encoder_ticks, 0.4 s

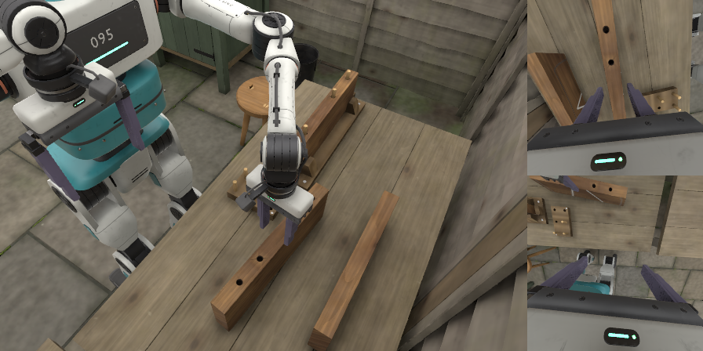R joints 116 46 -82 124 -59 100 -97, 310 -160 1123, 0 0 -100, 0 -100 0, 128. L joints 85 7 -93 62 87 -84 -37, 547 25 893, 0 0 -100, -100 3 0, 57. Torso joints 388. Base. Camera 762 -316 1596, -37 50 -78, 80 60 0
3371,2567,1110,3462,1371,3191,942,128,3010,2126,990,2748,3038,1093,1631,57,388,0,0,2048

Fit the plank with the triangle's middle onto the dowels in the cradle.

3372,2567,1110,3461,1373,3192,942,128,2940,2100,944,2686,3011,1177,1606,57,387,0,0,2048
